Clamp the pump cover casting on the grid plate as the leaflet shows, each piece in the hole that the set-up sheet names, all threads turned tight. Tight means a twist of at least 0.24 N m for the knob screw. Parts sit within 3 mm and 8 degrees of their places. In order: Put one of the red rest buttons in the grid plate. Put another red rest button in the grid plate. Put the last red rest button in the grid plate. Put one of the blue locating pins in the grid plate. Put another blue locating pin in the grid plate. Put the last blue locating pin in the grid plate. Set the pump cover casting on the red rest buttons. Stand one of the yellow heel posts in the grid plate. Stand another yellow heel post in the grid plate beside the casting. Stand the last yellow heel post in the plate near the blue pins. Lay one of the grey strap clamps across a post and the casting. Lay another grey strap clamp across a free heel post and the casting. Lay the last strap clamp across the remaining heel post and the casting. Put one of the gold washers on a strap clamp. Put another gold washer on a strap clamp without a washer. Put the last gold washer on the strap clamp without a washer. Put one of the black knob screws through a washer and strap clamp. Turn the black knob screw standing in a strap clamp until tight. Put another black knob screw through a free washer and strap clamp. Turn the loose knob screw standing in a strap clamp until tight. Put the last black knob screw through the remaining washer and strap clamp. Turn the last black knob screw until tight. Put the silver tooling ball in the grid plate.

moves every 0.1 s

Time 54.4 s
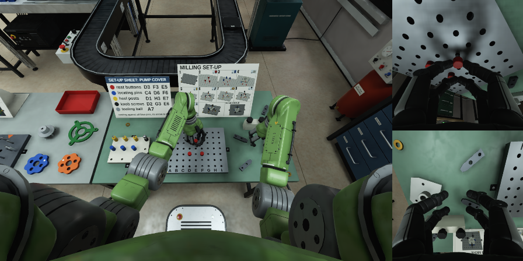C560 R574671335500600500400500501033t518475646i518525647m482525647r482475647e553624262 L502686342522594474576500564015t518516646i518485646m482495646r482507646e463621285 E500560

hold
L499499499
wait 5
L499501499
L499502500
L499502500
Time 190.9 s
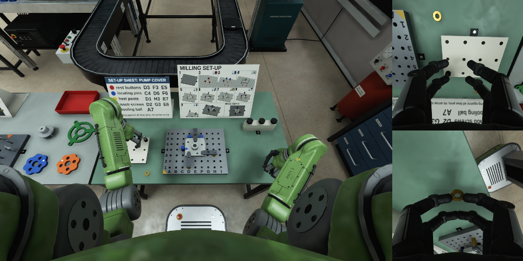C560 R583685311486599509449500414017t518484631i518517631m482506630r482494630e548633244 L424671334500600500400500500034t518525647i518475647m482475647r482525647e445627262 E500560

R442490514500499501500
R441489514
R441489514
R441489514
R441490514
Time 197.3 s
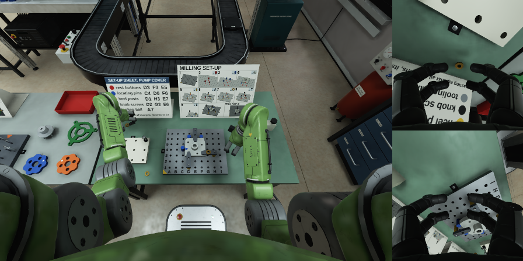C560 R546672331492600504450500413034t518475631i518526631m482525631r482475630e549631254 L402687373489596525409500459036t518529632i518477630m482478630r482523630e436629285 E500560

R558497502497500495500 L490508518505494503500t500494498i500505499m500504499r500495499
R557498502498500495500 L493505514504496502500t500497500i500497501m500496501r500503501
R550498502499500495500 L495504510503497501500m500497501
R539498501499500496500 L495503509502497501500
R525498500499500497500 L496502507502497501500
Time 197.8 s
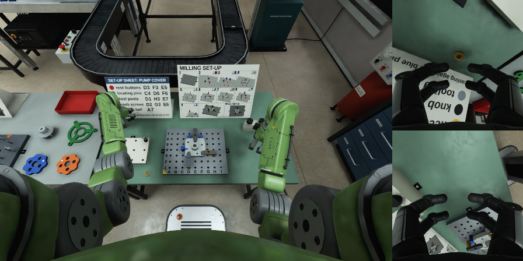C560 R572671332499600501450500413034t518475631i518526631m482525631r482475630e553627259 L398691381484594529412500452031t518524631i518477630m482477630r482523630e434627290 E500560

R511499499 Li500499500
L500500499
hold
hold
hold
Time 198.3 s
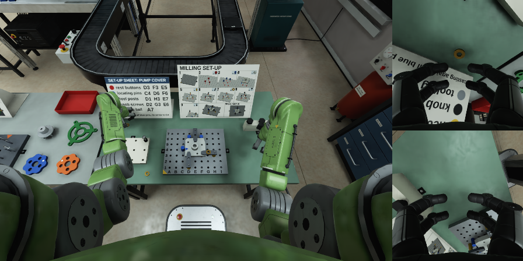C560 R575670332500600500450500413034t518475631i518526631m482525631r482475630e553627260 L397691382483594530413500450032t518524631i518476631m482476630r482524630e434627290 E500560

R501500499
hold
hold
hold
L500509497
L499519496500500501500
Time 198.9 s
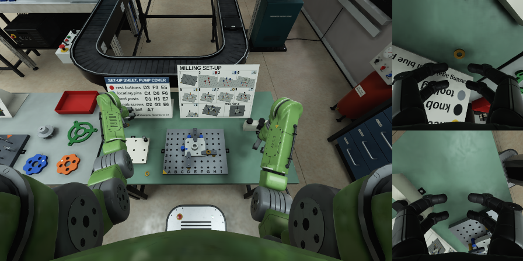C560 R575671332500600500450500413034t518475631i518526631m482525631r482475630e553627260 L397693381483594530413500451032t518524631i518476631m482476630r482524630e434627290 E500560

L500521497
L500516499
L500509499
hold
L501501498
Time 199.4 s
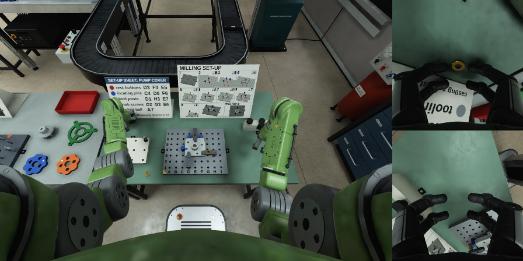C560 R575671332500600500450500413034t518475631i518526631m482525631r482475630e553627260 L397700381483594530413500450031t518524631i518476630m482476630r482524630e434628291 E500560

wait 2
Lt500495500i500504501m500505500r500495500
hold
Li500504500m500505500r500495500
Lt500497500i500505500m500505500r500495500
Lm500505500r500495500
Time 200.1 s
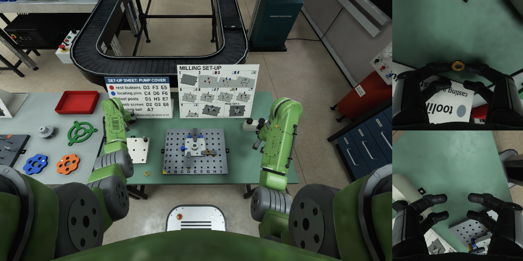C560 R575671332500600500450500413034t518475631i518526631m482525631r482475630e553627260 L397700381483594530413500450023t518519630i518480630m482481630r482519630e434628291 E500560

Lt500498500i500504500m500505500r500495500
Lt500502500i500499501m500505500r500495500
Lm500505500r500495500
Lm500505500r500495500
Lm500505500r500495500
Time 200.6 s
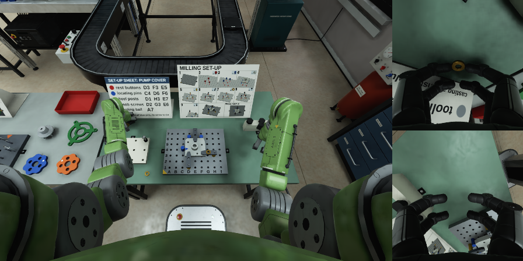C560 R575671332500600500450500413034t518475631i518526631m482525631r482475630e553627260 L397700381483594530413500450021t518519630i518482630m482489631r482511631e434628291 E500560

Lm500505500r500495500
Lm500505500r500495500
Lt500497500i500501500m500501499r500499499
Lt500495499i500505498m500504497r500496497
Lt500492498i500509497m500507495r500493495
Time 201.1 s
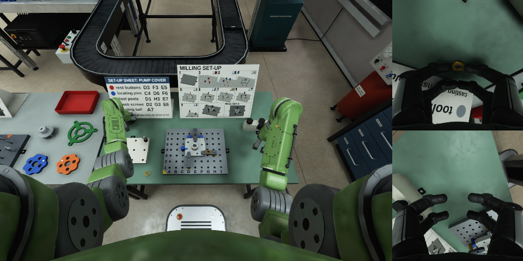C560 R575671332500600500450500413034t518475631i518526631m482525631r482475630e553627260 L397700381483594530413500450018t518517630i518483630m482494629r482506630e434628291 E500560

Lt500495499i500506498m500505497r500495497
L500499498t500496499m500504498r500496498
L500497499
L501489499
L503479498t500496498i500506498
L515473495500500499500t500497498i500504498m500502499r500498499
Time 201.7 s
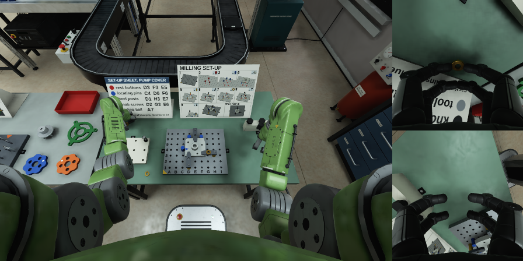C560 R575671332500600500450500413034t518475631i518526631m482525631r482475630e553627260 L398695381483594530413500450018t518517631i518483630m482494629r482506629e434628289 E500560

L533474491498500499500i500505498m500503498r500497498
L548477488497500499500t500496498i500506497m500504498r500496498
L556483487497500499500i500507497m500505498r500495498
L559488486497500498500t500495498i500508497m500506497r500494497
L560490486497500498500t500494497i500508496
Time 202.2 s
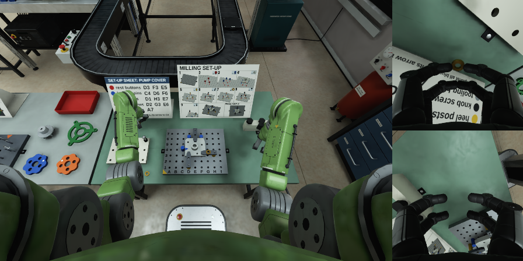C560 R575671332500600500450500413034t518475631i518526631m482525631r482475630e553627260 L418686376484595527413499451017t518517631i518483630m482494630r482506630e444631282 E500560

L559490486497500498500i500509496m500507496r500493496
L559489485497500498500
L559489485497500498500
L559489485497500498500
L559490485497500497500
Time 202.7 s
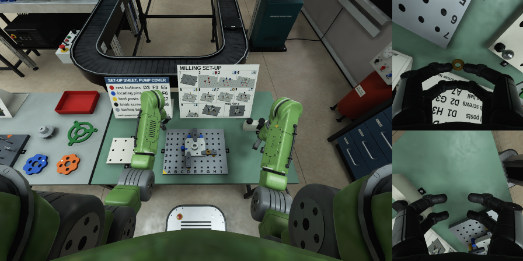C560 R575671332500600500450500413034t518475631i518526631m482525631r482475630e553627260 L453680367487597522413499450017t518517631i518484631m482494630r482506630e453632277 E500560

L559490486497500497500
L559489486497500498500
L559489485497500498500
L558492485497500498500
L556496486497500498500
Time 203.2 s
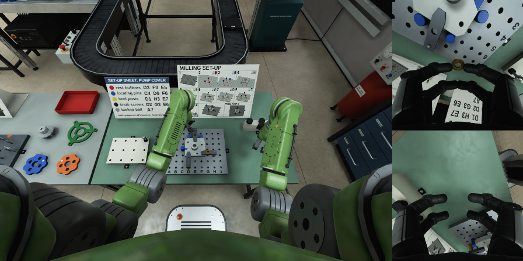C560 R575671332500600500450500413034t518475631i518526631m482525631r482475630e553627260 L484675359490598517413499450017t518517631i518484631m482494630r482506630e462630278 E500560

L544504489498500498500
L525516493
L509520497499500498500
L501517498
L498509499
